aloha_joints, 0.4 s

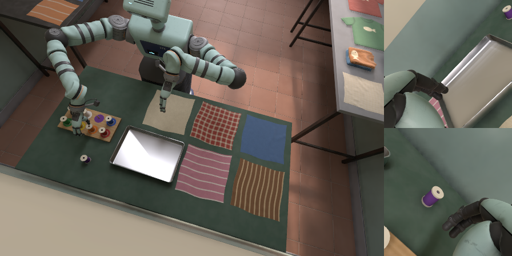R joints 111 65 -92 91 -127 68 -137, 677 -202 877, -1 1 -100, 100 -4 -1, 48, tips 12 9 105, 18 69 105, 4 70 105. L joints 106 74 -50 128 122 -120 117, 485 160 1014, 0 0 -100, -100 0 0, 81, tips 13 10 103, 18 -89 104, 3 -89 105. Torso joints 118. Base. Camera 926 346 1754, -42 -4 -91, -26 96 8
[1.856, 1.300, -0.881, 2.230, 2.130, -2.093, 2.049, 1.00, 0.013, 0.010, 0.103, 0.018, -0.089, 0.104, 0.003, -0.089, 0.105, 1.945, 1.129, -1.598, 1.584, -2.213, 1.188, -2.387, 0.59, 0.012, 0.009, 0.105, 0.018, 0.069, 0.105, 0.004, 0.070, 0.105, 0.118, 0.000, 0.000, 0.000]

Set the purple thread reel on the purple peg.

[1.857, 1.301, -0.880, 2.231, 2.132, -2.093, 2.050, 1.00, 0.013, 0.010, 0.103, 0.018, -0.089, 0.104, 0.003, -0.089, 0.105, 1.935, 0.809, -1.569, 1.019, -2.066, 1.145, -2.651, 0.61, 0.012, 0.009, 0.105, 0.018, 0.070, 0.105, 0.004, 0.070, 0.105, 0.118, 0.000, 0.000, 0.000]
